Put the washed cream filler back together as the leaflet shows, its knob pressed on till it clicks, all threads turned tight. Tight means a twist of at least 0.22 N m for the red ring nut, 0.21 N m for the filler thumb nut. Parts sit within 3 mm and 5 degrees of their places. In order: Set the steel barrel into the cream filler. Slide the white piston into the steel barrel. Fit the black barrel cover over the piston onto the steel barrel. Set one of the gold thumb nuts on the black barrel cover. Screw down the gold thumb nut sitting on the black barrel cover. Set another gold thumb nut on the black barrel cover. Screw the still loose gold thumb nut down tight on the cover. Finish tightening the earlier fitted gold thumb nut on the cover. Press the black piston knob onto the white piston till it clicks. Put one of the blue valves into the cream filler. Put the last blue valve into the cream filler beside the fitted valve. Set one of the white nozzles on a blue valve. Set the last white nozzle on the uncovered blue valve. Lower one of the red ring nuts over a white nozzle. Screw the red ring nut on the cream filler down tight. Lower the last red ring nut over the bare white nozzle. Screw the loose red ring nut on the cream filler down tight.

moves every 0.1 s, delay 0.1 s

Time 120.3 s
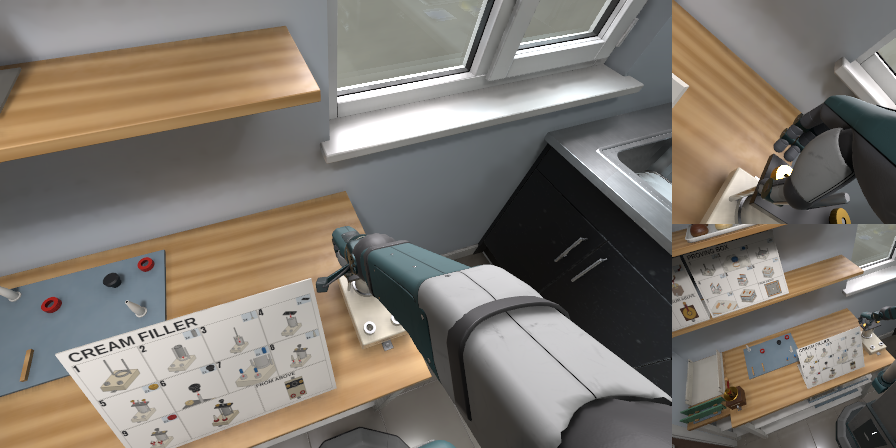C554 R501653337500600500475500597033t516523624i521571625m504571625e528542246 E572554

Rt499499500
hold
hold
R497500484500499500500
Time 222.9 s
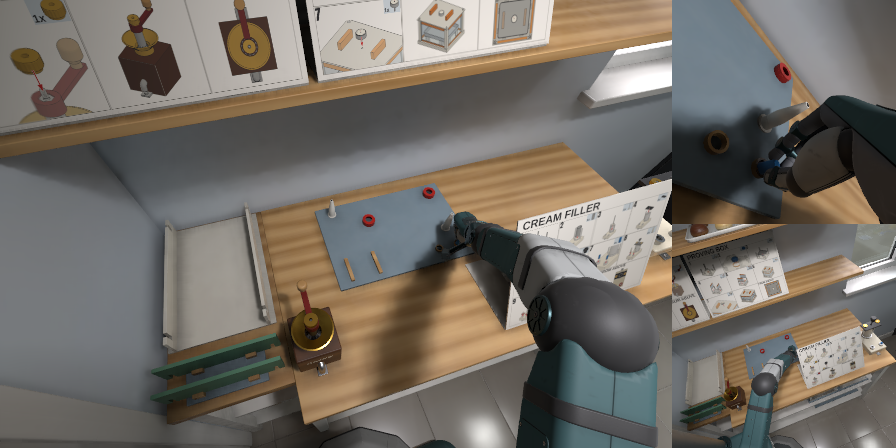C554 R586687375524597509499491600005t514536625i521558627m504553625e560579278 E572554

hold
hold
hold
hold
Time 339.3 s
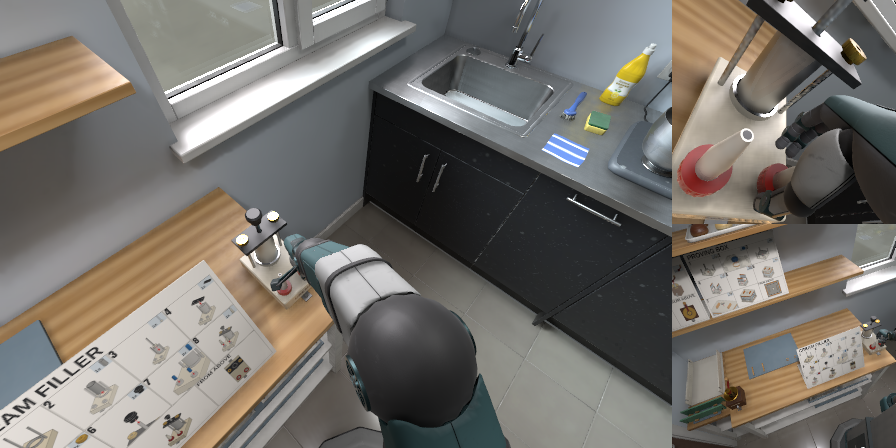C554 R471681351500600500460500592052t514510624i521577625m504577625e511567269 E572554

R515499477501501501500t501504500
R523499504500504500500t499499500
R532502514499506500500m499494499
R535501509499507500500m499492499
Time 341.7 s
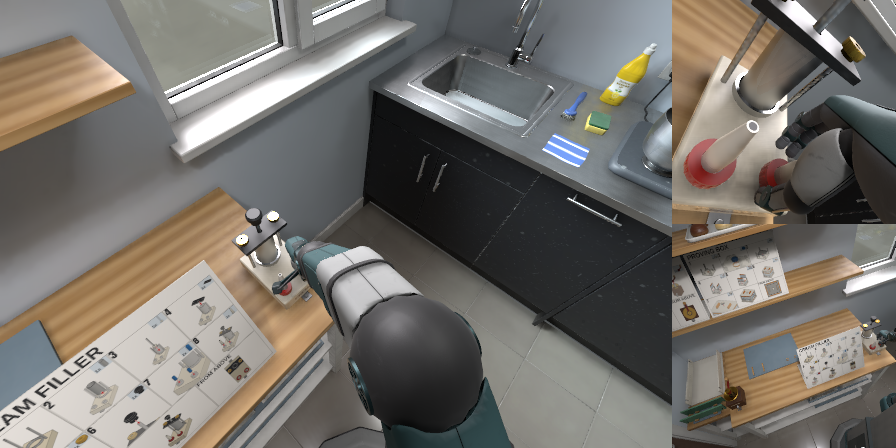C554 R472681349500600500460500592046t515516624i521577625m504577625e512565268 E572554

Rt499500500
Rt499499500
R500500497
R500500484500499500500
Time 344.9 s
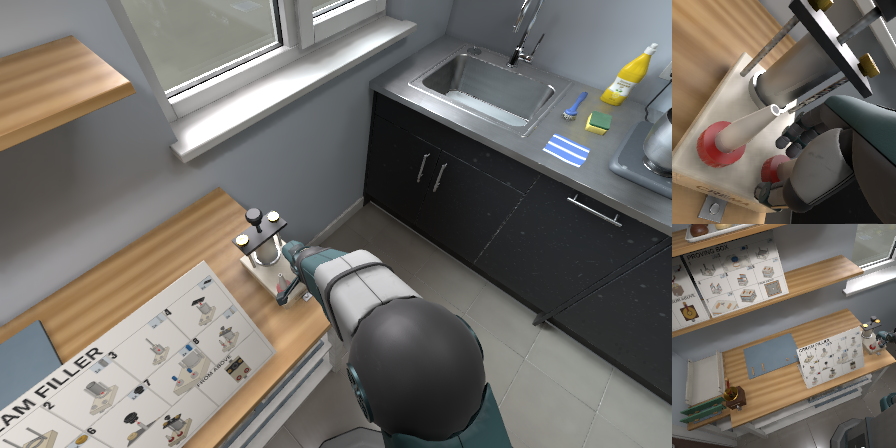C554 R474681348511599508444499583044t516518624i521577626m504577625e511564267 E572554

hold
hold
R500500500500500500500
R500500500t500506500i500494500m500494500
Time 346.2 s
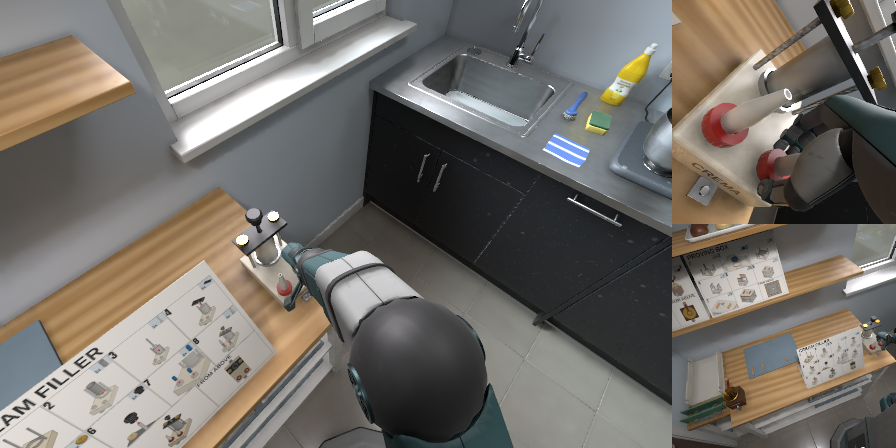C554 R476681348517597514436500577031t516523624i521569625m504569625e512564267 E572554

Rt501520495i499487497m500494498
R500500501t501522494i499485496m500493498
Rt501524493i499484495
Rt501526492i499483495m501492497
R500500501499502501500t501525492
R501499502496510506500t501525493i499484496m501493498
R502499503492519512500t501524493
R504499503491525515500
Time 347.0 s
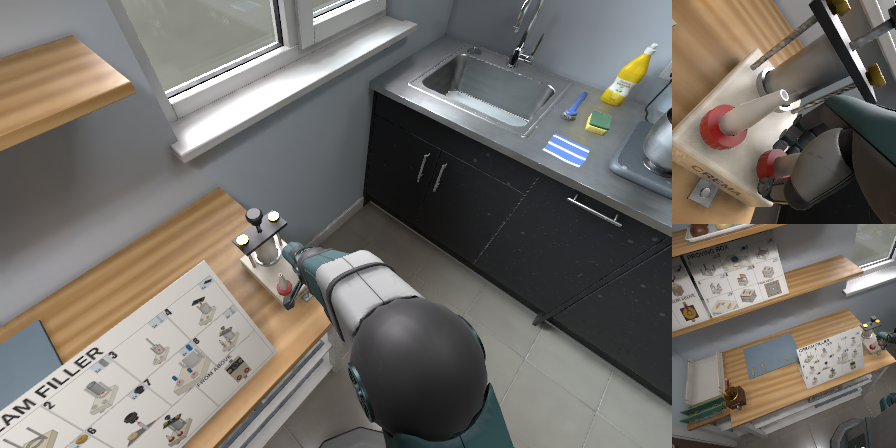C554 R476681349515598511440500580031t515523624i521569625m504569625e512564267 E572554

R505500503492527517500t504522494i499487496m500494498
R506500502494527518500t506521494i499489496
R507500502495525517500t507519495i499490497
R506500501497517511500t509518496
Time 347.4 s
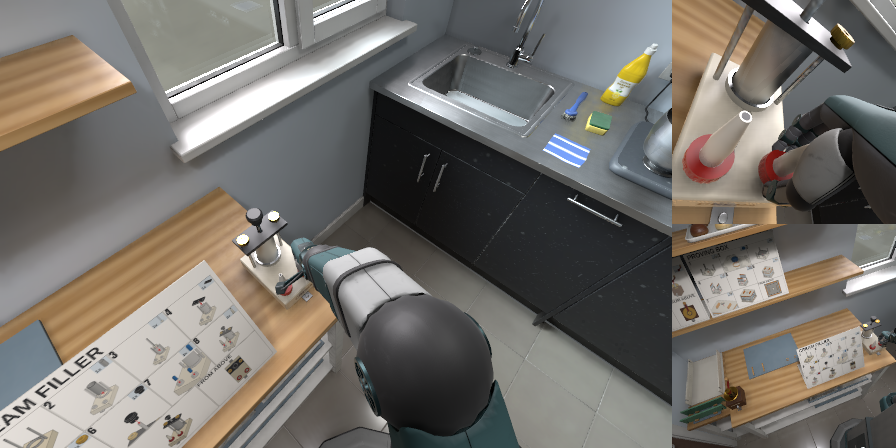C554 R476681349493600499472499596031t510524624i522568625m505571625e514564268 E572554

Rt511518496
Rt512519496i497489497
hold
Rt509514497i498491498m500494499
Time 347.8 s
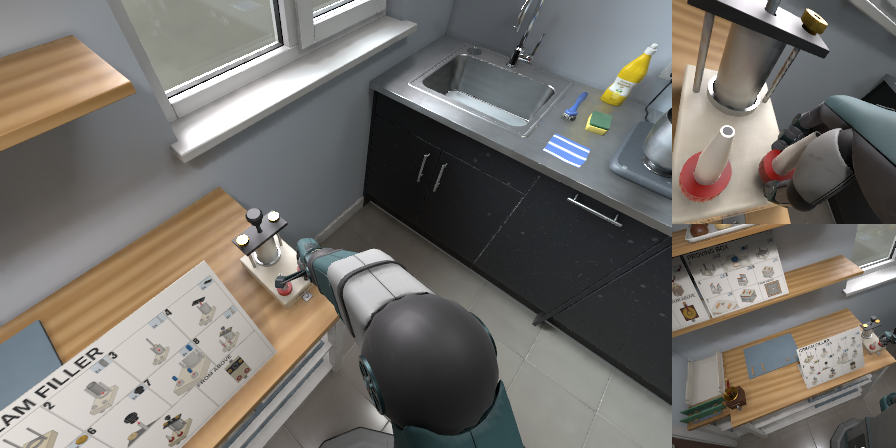C554 R476681349483599498485500599030t510524624i523568625m505571625e514564268 E572554

Rt502505499i500497499m500498499
Rt498499500i501501500m500501500
Rt498497500i500503500m500503500
Rt499495500i500505500m500505500
Rt502494500i499506500m500506500
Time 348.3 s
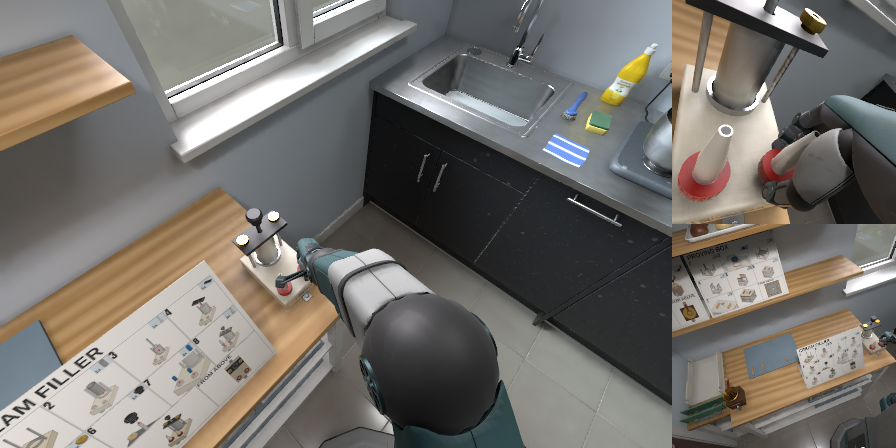C554 R476681349483599498485500599035t510522624i524571625m505572625e514564268 E572554

Rt504496500i498506500m500502500
R500500500500500500500t504498500i498503500
Rt503500500i499500500
R499499500
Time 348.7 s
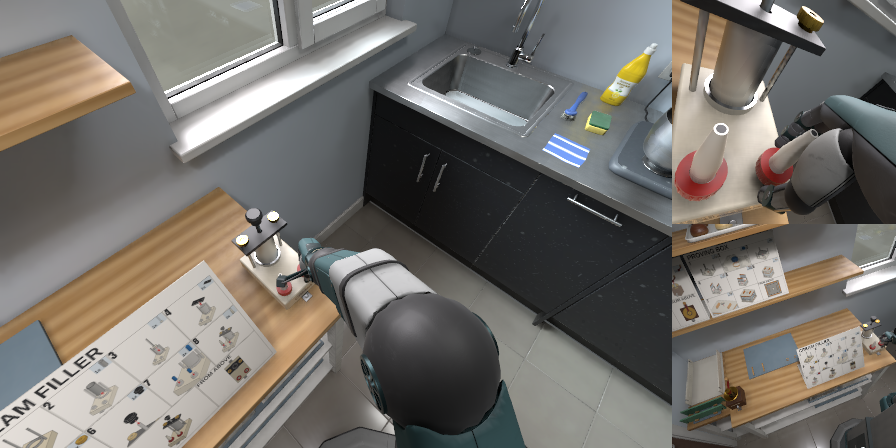C554 R477681349483598498486500599045t513517624i522577625m505576625e514564268 E572554

R498499500501497498500
R496499499503485489500t501500500
R496500498506471480500
R496500497510463475500
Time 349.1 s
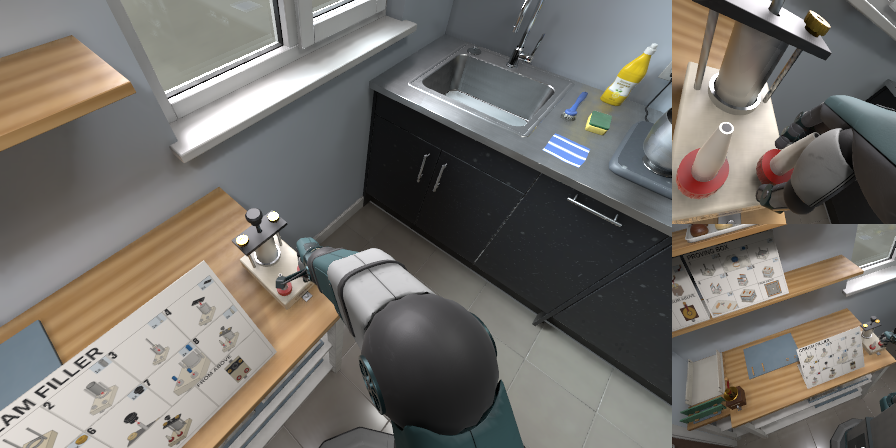C554 R476681349489599498477499597044t514517624i521576625m505576625e514564268 E572554

R496500497513464477500
R498500498509477486500
R499500499
R500500499500499499500
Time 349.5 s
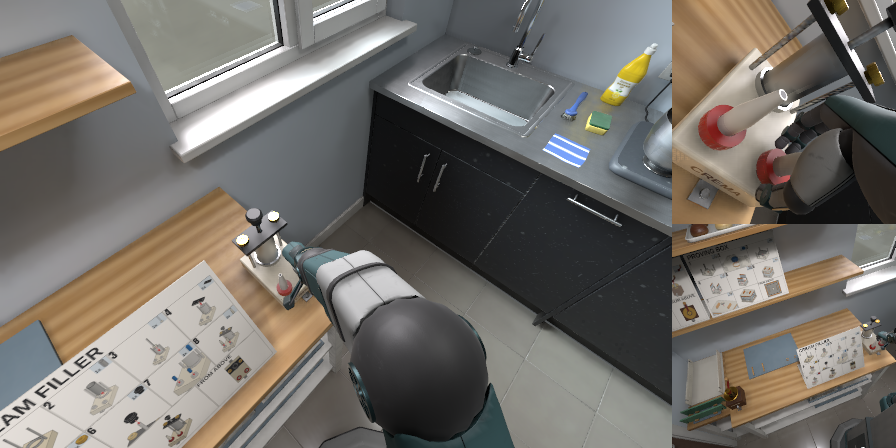C554 R476681349517598514437500577044t515517624i521576625m505576625e512564267 E572554

R500500499500500500500
hold
hold
Rt500506500i500495500m500495500
R500500500t500510500m500491500
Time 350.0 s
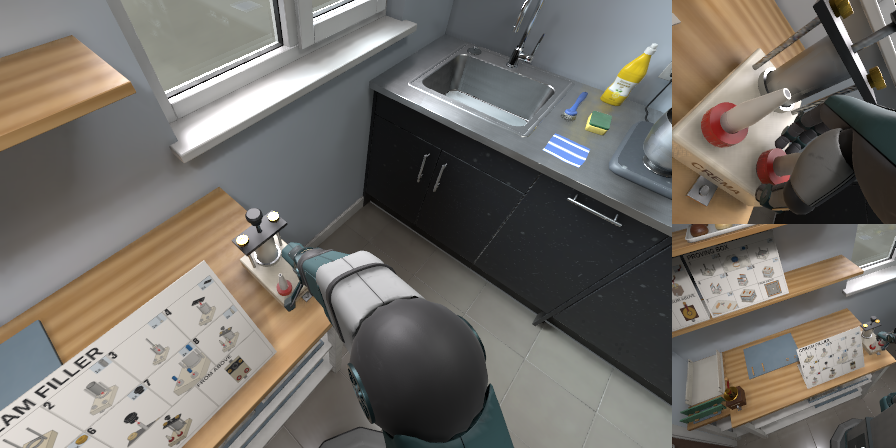C554 R476681348517597515436500577044t515517624i521576625m505576625e512564267 E572554

Rt500506500i500495500m500496500
Rt500498500i500495500m500496500
Rt501504499i500496499m500499499
Rt502516496i499490497m500495498
R500500500t503528492i499484495m500492497
Rt503530491i499482495m500491497
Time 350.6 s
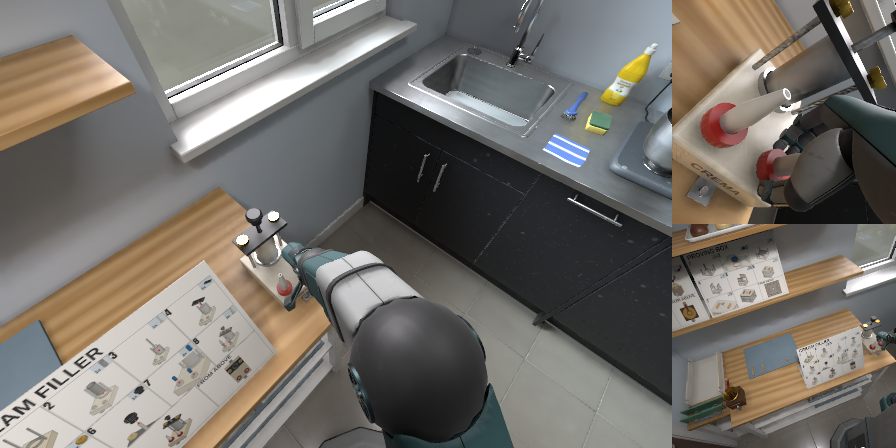C554 R476681349517597514436500577033t515522624i521570625m505570625e512564267 E572554

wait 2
Rt503528491
Rt503527492i499484496m500492498
R500499500499501501500t502525492
R501499501496510506500t502524493i499485496m500493498
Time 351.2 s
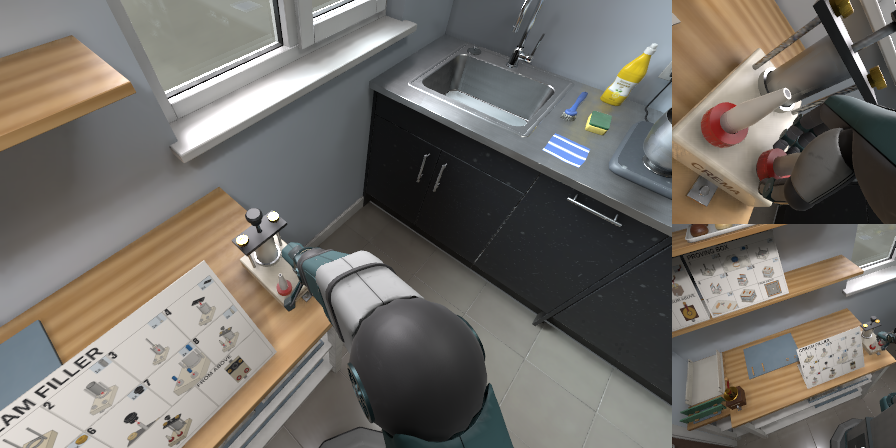C554 R476681349517598514436500577031t515523624i521570625m504569625e512564267 E572554

R502499503492519512500t502523494i499486496
R503499503491525515500t503522494i499487496
R505499503492526517500t506521495i499488497m501494498
R506500502494527518500t509520495i499490497
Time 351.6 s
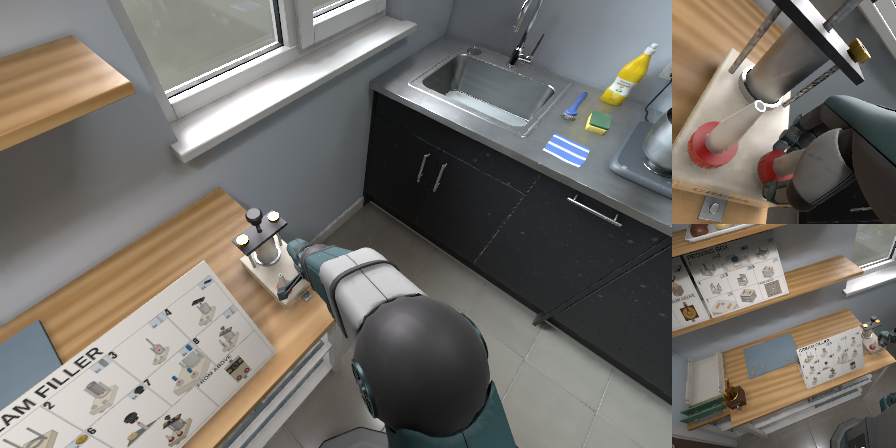C554 R476681349502600501459500591031t509523624i521568625m504569625e513565267 E572554

R506500501495525517500t511520495
R505500501497516511500t512520495i499491498m499493498
Rt511521495i499490498m499492498
Rt512522494i498489497m500491497
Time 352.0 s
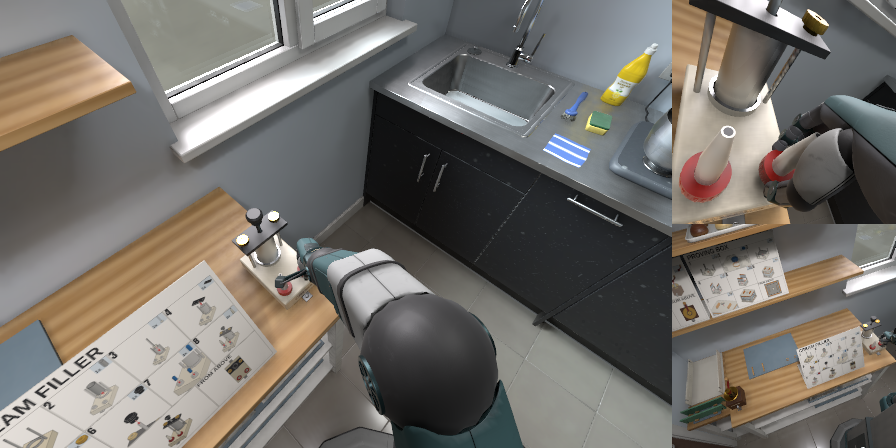C554 R476681349483599498485500599031t509524624i522568625m504571625e514564268 E572554

hold
Rt509516496i498491497m500493498
Rt502506499i500497499m500498499
Rt499499500i500501500m500501500
Rt499497500i500503500m500503500
Rt500495500i500505500m500505500
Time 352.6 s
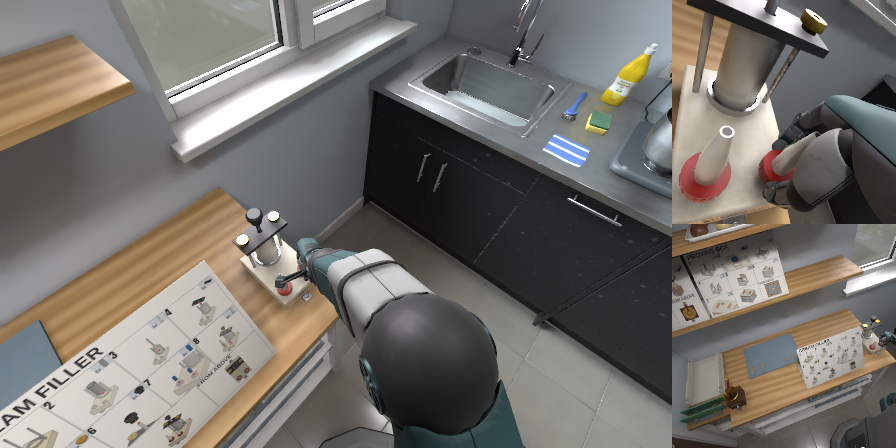C554 R476681349483598498485500599033t509522624i523570625m504571625e514564268 E572554

Rt503486500i499516500m500513500
Rt504487500i499516500
Rt504492500i499510500
Rt503498500i499501500
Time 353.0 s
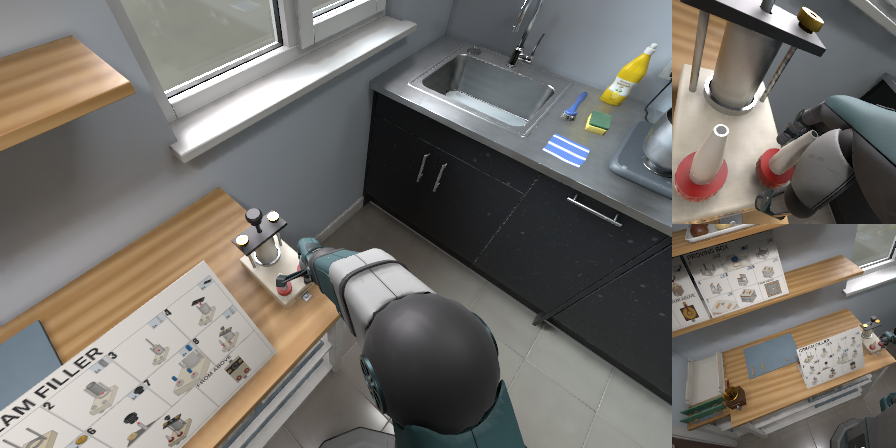C554 R476681349483598498486500599059t512510624i522585625m504583625e514564268 E572554

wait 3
R500498500
R500487500
R500474500
R501463499
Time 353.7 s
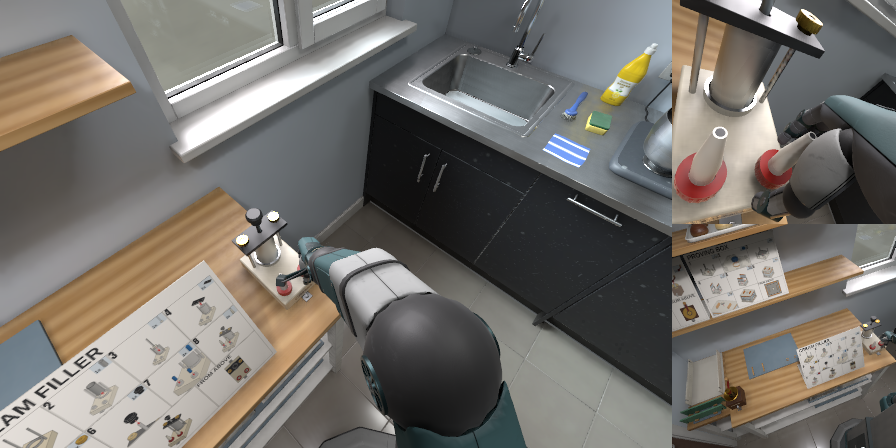C554 R477680349483598498486500599060t515509624i521584625m504585625e515563267 E572554

R501458499
R500460499
R501464496500499499500
R504463488501495496500
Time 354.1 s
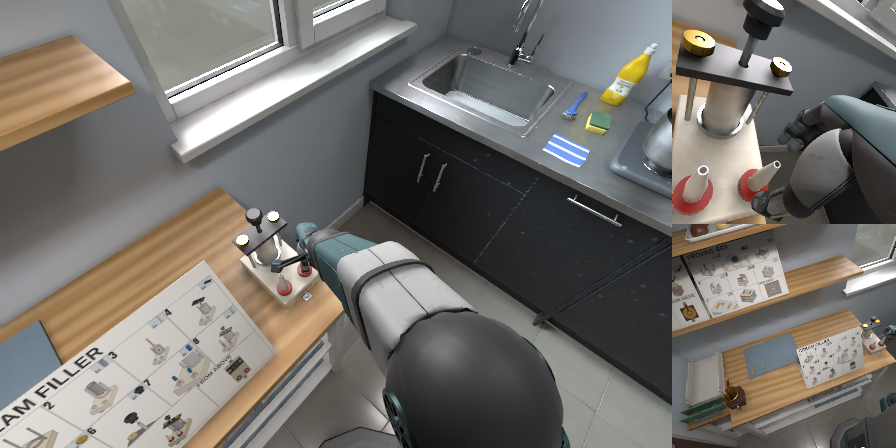C554 R477664349483598498486500599060t515509624i521584625m504585625e517555260 E572554

R507459480501491493500
R508457474502488491500
R509458472502487491500
R508466476502489492500
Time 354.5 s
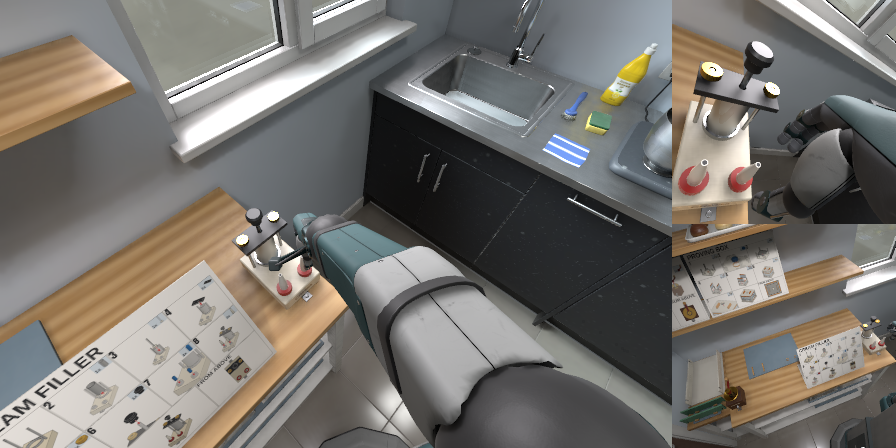C554 R480647342491600499475499597060t515509624i521584625m504585625e521545249 E572554

R505476482501492494500
R502488491500495496500
R500496497
hold
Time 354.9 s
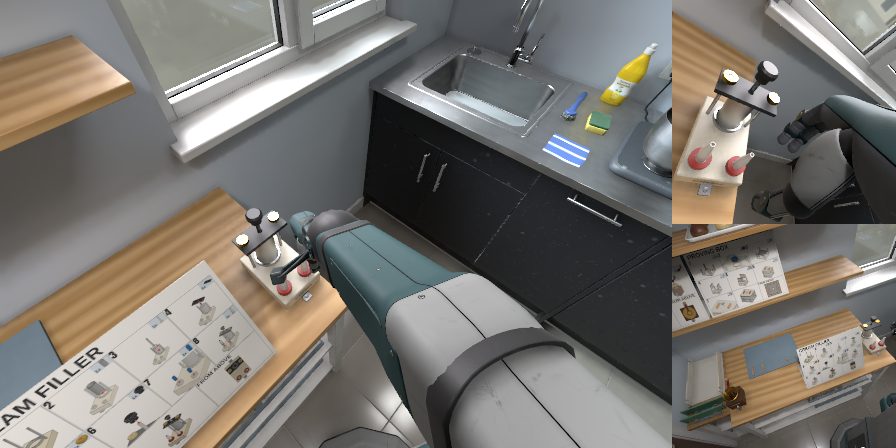C554 R482637334500600500463499593060t515509624i521584625m504585625e525539239 E572554

hold
hold
hold
hold
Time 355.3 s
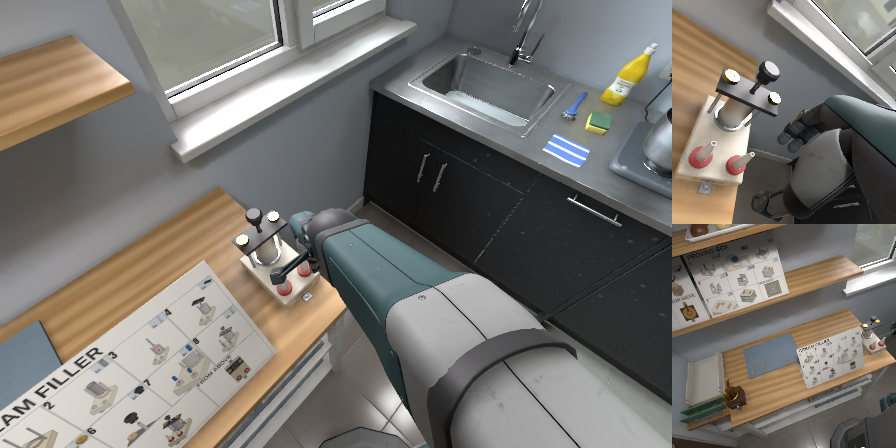C554 R482637334500600500462500593060t515509624i521584625m504585625e525539239 E572554

hold
hold
hold
hold
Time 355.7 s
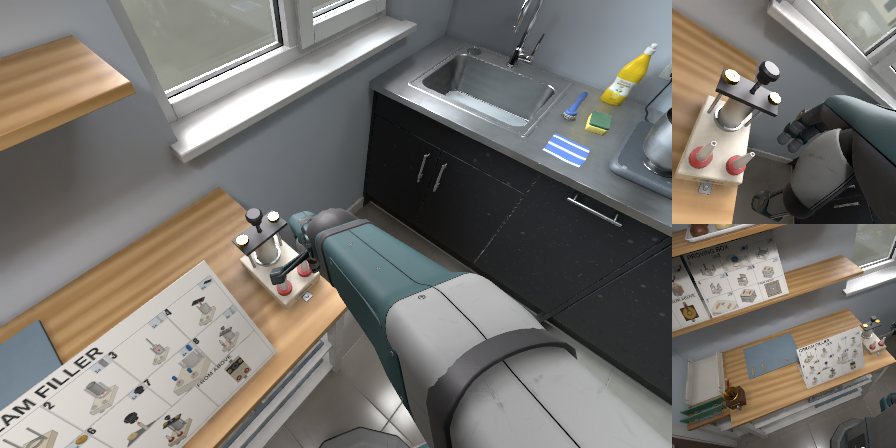C554 R482637334500600500462500593060t515509624i521584625m504585625e525539239 E572554

done
